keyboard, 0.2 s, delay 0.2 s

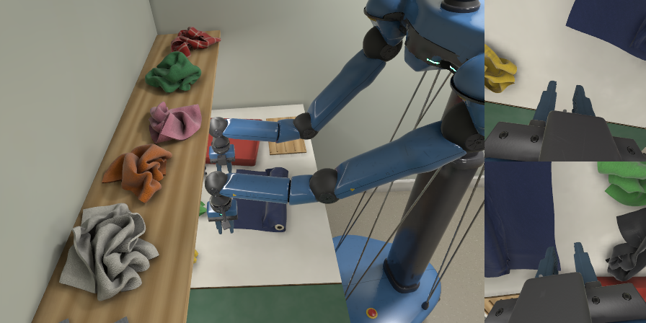R -147 978 1004, 0 100 0, -100 0 -3, 28. L -135 979 728, 0 100 0, 100 0 3, 28. Base. Camera 1855, -5 68 73, 100 8 0

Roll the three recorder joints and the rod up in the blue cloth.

R> f21 L> a1 f21
